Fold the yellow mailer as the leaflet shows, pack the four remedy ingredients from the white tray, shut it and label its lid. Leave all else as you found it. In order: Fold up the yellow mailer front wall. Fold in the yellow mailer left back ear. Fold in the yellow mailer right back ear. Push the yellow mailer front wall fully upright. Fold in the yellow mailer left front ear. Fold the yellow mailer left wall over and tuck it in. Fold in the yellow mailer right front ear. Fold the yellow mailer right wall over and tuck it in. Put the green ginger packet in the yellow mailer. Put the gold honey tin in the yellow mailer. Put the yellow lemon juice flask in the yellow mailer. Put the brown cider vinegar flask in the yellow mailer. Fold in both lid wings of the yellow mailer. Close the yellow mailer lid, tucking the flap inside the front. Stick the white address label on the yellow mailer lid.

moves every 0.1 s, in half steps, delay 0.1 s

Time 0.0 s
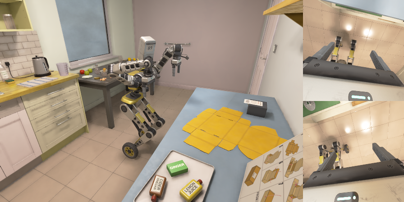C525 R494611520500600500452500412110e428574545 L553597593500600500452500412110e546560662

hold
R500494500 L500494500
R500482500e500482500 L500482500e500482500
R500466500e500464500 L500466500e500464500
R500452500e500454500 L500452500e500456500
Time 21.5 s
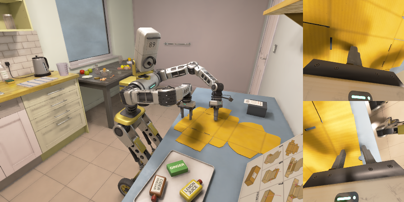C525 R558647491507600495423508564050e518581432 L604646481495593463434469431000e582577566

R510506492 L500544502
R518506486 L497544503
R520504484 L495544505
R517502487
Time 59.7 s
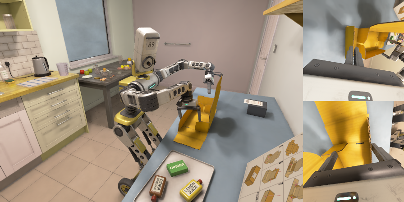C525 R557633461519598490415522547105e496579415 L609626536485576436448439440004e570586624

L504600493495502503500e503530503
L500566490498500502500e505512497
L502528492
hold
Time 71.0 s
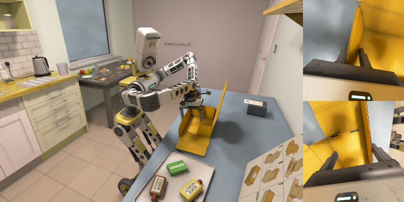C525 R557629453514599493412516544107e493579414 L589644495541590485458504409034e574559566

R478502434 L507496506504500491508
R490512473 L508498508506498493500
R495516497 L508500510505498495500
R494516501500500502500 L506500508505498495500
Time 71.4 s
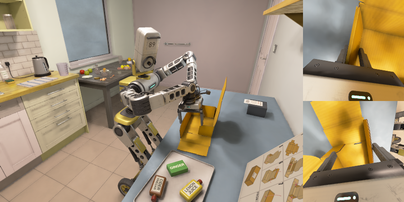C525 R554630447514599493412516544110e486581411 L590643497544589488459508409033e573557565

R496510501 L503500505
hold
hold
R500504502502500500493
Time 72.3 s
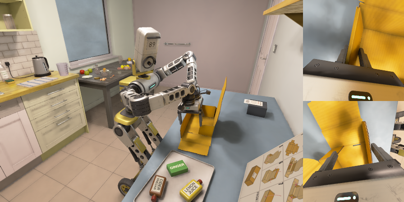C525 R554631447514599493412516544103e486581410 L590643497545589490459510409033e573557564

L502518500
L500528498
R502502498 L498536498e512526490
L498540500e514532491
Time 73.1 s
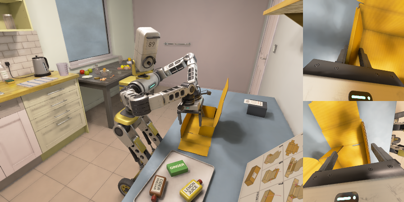C525 R553631447514599493412516544103e486581411 L590644497543590490459510409033e575561565

L496542499
hold
hold
R502498498
hold
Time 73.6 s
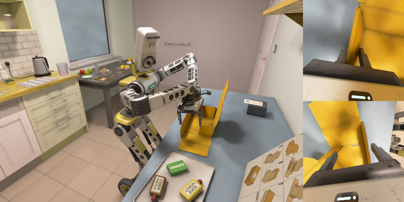C525 R553631447514599493412516544103e486581411 L590644497543590490459510409033e575561565

hold
hold
L502502498500500500500
hold
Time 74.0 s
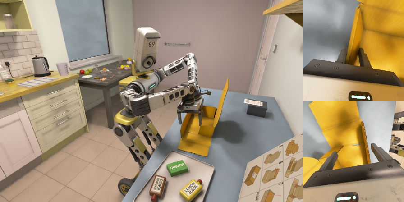C525 R553631447514599493412516544103e486581411 L590644497542590491459510409033e575561566

L505502497499500496508
hold
hold
L498506500500500500508
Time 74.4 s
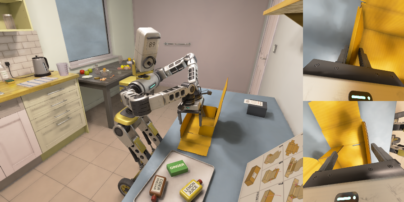C525 R554631447514599493412516544103e486581411 L591644497543590490459510409032e575561566

L500500500
hold
hold
hold
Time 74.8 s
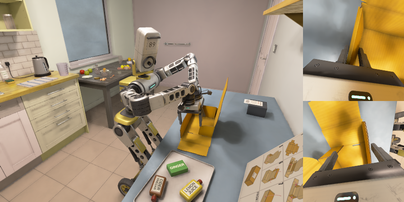C525 R554631447514599493412516544103e486581411 L591643497543590490459509409031e575561566

R513492499500496500507 L500500500500500500510
R523484499500492500500
R523486497
R517498496
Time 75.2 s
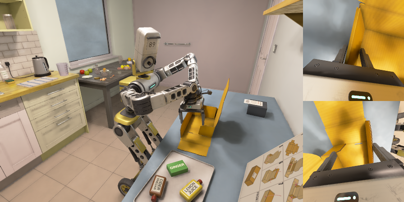C525 R557629447514599494410515541110e489580412 L591643497542590490459509409041e575561566

R511506498
R504514499 L500502500500500498497
R500516500 L500502500500500498496
R496514501
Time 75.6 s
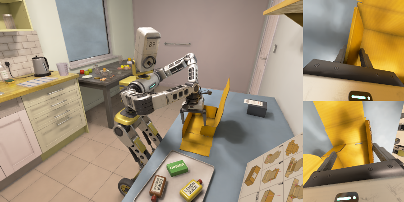C525 R558631446514599494410515541110e489581412 L591643497543590490459510409038e575561566

R496510501 L500502498500500500500
R496506501
hold
R498504500500500502493 L500502498502500500503
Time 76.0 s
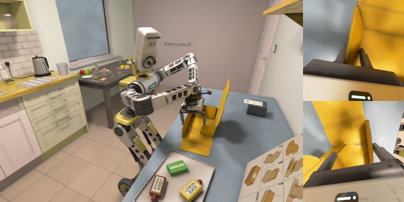C525 R558631447515599493410516541110e489581411 L591643497543590490459509409038e575561566

hold
hold
L500502500500500498497
hold
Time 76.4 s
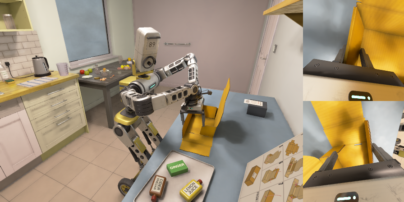C525 R558632447514599493410516541103e489581412 L591643497543590490459510409039e575561566

hold
hold
hold
L498514491491496494500
R500502500 L495526487483494494508
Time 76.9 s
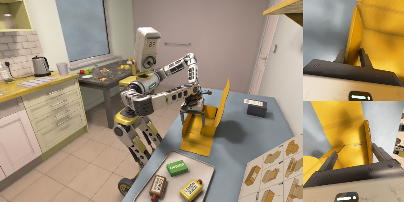C525 R558632447514599493410516541103e489581412 L591643497544589489460508409039e575561566

R500506500 L492530488
R502510500502500500493 L491530494
R502512502 L495526497
R500514502
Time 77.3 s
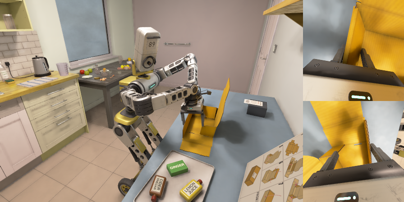C525 R558632447515599493410517541096e489582411 L591644495543589485460503408047e576562567

R500512500
hold
R498512500501498504493
hold
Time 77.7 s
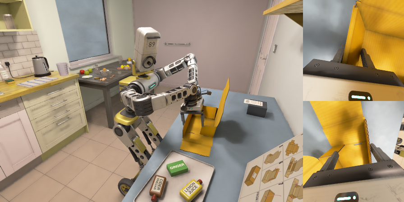C525 R557633447515599493410517541089e489582411 L591644495543589485460503408047e576562567

L497520497497496493500
R502506498
hold
L496522499
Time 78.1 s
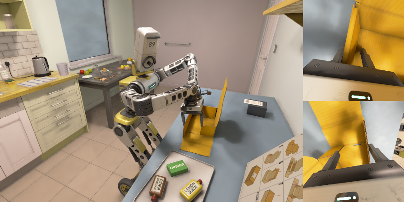C525 R557633447515599493410517541089e489582411 L591644495543589484460503408047e576562567

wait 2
R500510498 L502508498
R500512500502500502496 L506494499
L511490505502494492500
L514494511504492491485
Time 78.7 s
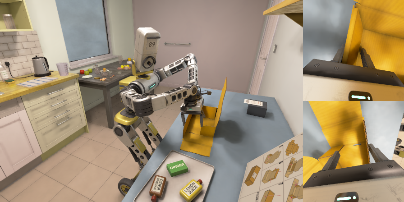C525 R557634448515599493410516541085e489582411 L591643496544589486462505408047e576561567

L513498517504494493500
L510502519503496495474
L506504510502498498500
L502506502502500500497
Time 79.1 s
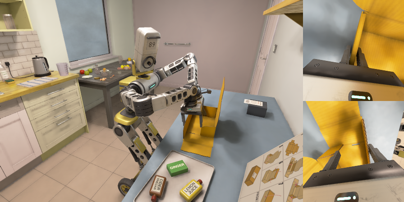C525 R557634448514599493410516541085e489582411 L593643499547587489464508407018e575561568

L502510502502498498500
L502518500
L500526500504498499500e500506484
L500534500e500510480
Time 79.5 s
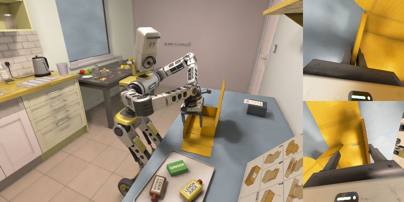C525 R557634448514599493410516541085e489583411 L593643499548587490465509407016e575561567

L500538500e504512482
L500542500e506516483
Le505516485
hold
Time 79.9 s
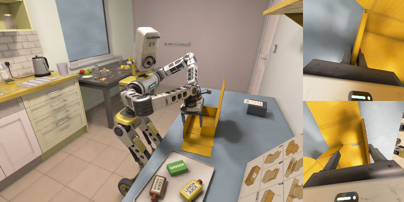C525 R557634448515599493410516541085e489583411 L593644499547588490465509407016e575561567

hold
hold
hold
hold
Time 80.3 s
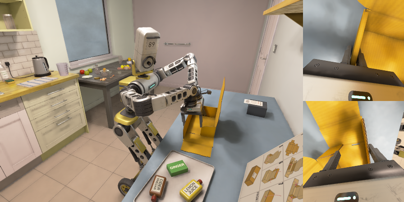C525 R557634448515599493410516541085e489583411 L593644499547588490465508407016e575561567

hold
hold
hold
hold
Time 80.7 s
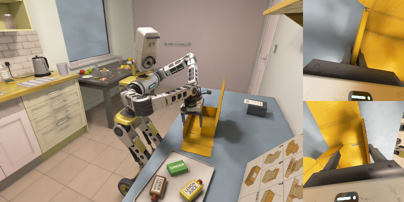C525 R557634448515599493410516541085e489583411 L593644499546588491465508407016e575561567

R500460498 L501518496492504498500
R498420500 L500506492483508502500
R485430511500492502500 L501502496
R466468523499486504500 L504500499495504497494
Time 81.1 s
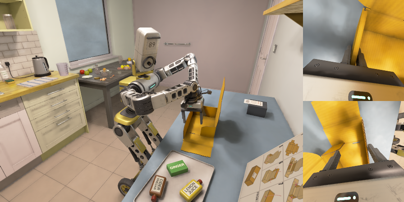C525 R556623448514599494409515539085e488578412 L593644498543589483462500407015e576562571

R457490527499482506500
R455494527500480508460e484490496 L502504502
R454500522502480509460 L500504516499502496497
R449504517502480509460 L499506533
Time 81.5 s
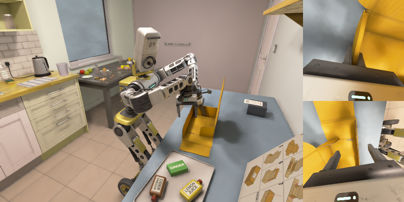C525 R547621453511599495404512527057e485577411 L593644498543588481461500408010e577562573

R447506517504478511460 L496506544500504498495
R447508517504478511461 L495508550500508498500
R449508515504480511500 L497506549500508498500e506516555
R467506509503486507500 L499506533e508518539
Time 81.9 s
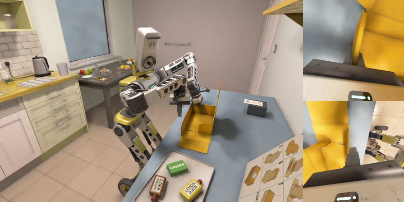C525 R536622457504600498401504512000e481578410 L592643507543588480458499409009e577562583

hold
hold
R500500500 L500500500500500500500
hold
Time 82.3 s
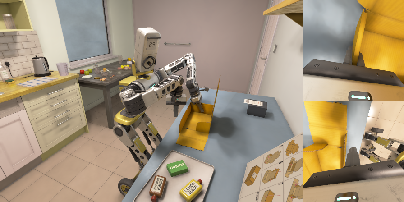C525 R533623457502600499400502508000e480579409 L592644509542588480458500409009e577563584

hold
hold
hold
R497526487500488502500 L500508500
R495552476501476504500 L500516500
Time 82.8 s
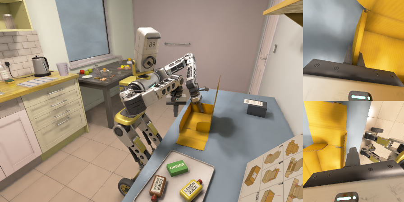C525 R533624457502600499400502504000e479580409 L592644509542588480458500409009e578564584

R499572479501474504500 L500524500
R511574488500474500500 L500530500
R540548484500470500500
R567518476500464500500
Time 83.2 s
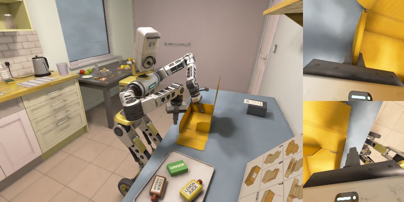C525 R536637453500600500401500484000e480587408 L591644509542588480458500409009e578564584

R493500503500504500500 L502502498500500500500
L502502498500500500500
hold
hold
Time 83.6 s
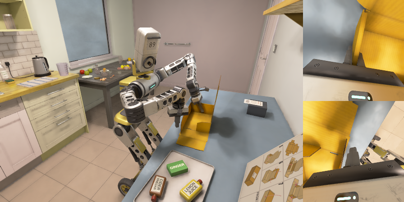C525 R535638453501600500401500485000e479587407 L592644509542588480458500409009e578564584

L502502500
R502500498
R529502490500486502500 L502506500
R561502483500470502500 L500510500
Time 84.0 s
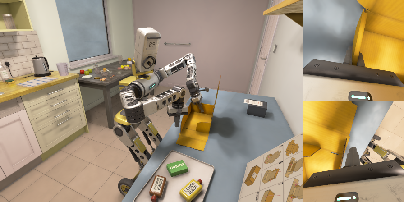C525 R536637453500600500401500484000e481587408 L592644509542588480457500410009e578564584

R576502488502464500500 L500514500
R578502499500462500500e557496521 L500516500
R572502518500462500500e560492526 L500518500
R562500534500462500500
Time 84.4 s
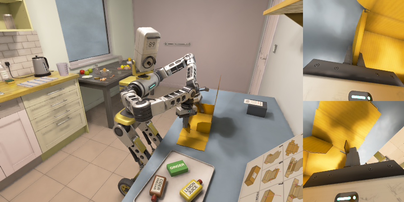C525 R553637452499600500410500456000e493587412 L592644509543588481459500409009e578564584

R546502549500462500500
R532502556500462498500
R513506560500462498500
R496512563500464500500 L502518502
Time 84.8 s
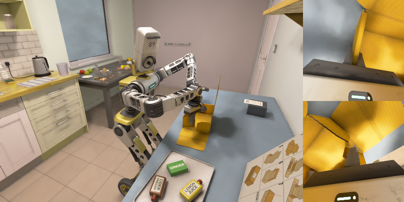C525 R560638462500600500424500435000e504587418 L592644508543588480458500409009e578564584

R486518562500464500500
R481520559500462500500
R485514538500462500500
R497504512500464500500
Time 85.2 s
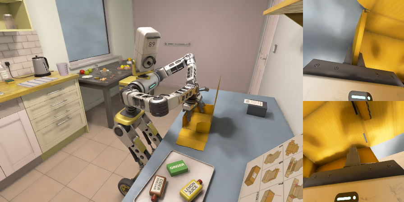C525 R556641475500600499448500415000e508588421 L592644508542588479457500410009e578564584

R520498474502476502500
R541494435
R525494407
R494498398e443500461
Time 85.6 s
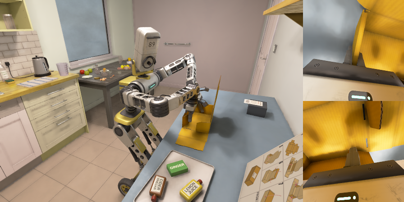C525 R561640464499600500457500410000e505589419 L592644508542588480457500410009e578564584

R472500395e428500455
R466502396500500498540e423504458
R468506396503500497540e420512462
R470508397507500497540e423514468
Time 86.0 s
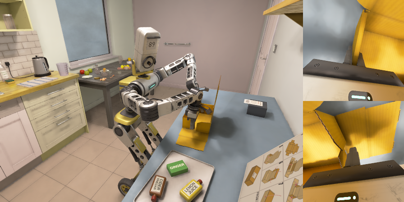C525 R555640444500600501457501410026e489590410 L592644508542588480457500410009e578564584

R472508397509500498515e430512476
R475510402509500498500e440512482
R483506437e459504491
R493502476500500498500e484504496
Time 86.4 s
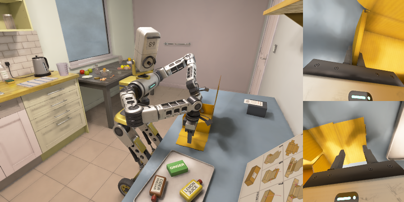C525 R549642423503600507457508410055e476592406 L592644508543588480457500410009e578564584

Re498502500
hold
hold
hold
